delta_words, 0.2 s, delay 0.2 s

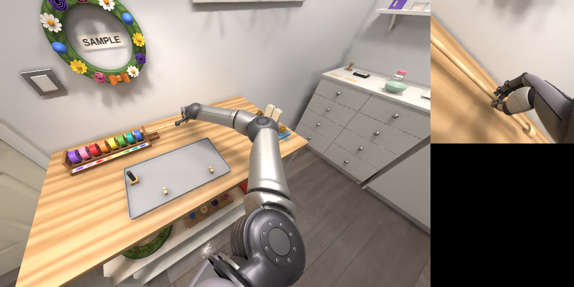R -161 464 642, -17 94 30, -42 -34 84, 5, tips 13 29 105, 21 45 106, 5 47 105, -9 36 47. Base. Head -50 45. Camera 517, 0 71 70, 100 0 0

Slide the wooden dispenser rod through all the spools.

R left 11 up 1 near 7 tipaway 0 close 5t503514495i498491497m500495498r500500500 B500500500
